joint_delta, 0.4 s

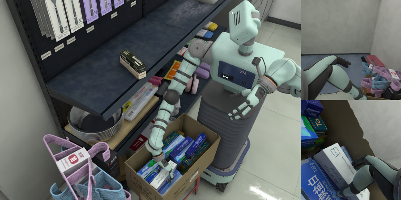R joints 53 14 -21 44 82 -66 -72, 605 -93 550, 22 -1 -98, 4 100 0, 66, tips 13 0 105, 18 78 106, 3 79 105. L joints 114 77 -55 113 107 -86 131, 546 113 1175, 24 -67 -71, -94 -34 0, 81, tips 13 10 103, 18 -89 104, 3 -90 105. Torso joints 141. Camera 1202 243 1792, -58 -42 -70, -60 80 1

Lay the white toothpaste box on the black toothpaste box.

R504497501490501503494501t499500500i500500500m500501500 L499500500500500500500500
